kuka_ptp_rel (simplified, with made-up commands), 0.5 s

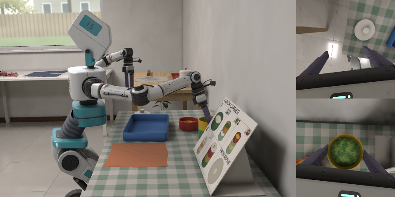R joints 86 55 -70 64 -110 86 -148, 615 -509 90, 32 -15 -94, -43 -90 0, 117. L joints 113 50 -85 117 -66 103 -110, 360 200 174, 0 0 -100, 0 -100 0, 128. Torso joints 208. Base. Camera -160 -1843 571, 30 93 -22, 95 -31 -3

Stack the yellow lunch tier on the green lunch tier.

R: PTP_REL {A1 0.01, A2 0.02, A3 0.06, A4 0.07, A5 0.13, A6 0.07, A7 0.05}
R: GRIP(127.9)
L: PTP_REL {A1 0.04, A2 0.11, A3 0.04, A4 0.12, A5 0.04, A6 0.00, A7 0.02}
